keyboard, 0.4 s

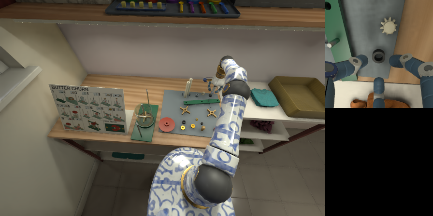R 380 680 640, 0 100 0, 50 0 87, 37, tips 0 -27 147, 23 13 146, -23 14 147. Base. Camera 737, 0 81 58, 100 0 0

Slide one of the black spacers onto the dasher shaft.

> a2 f20 x1
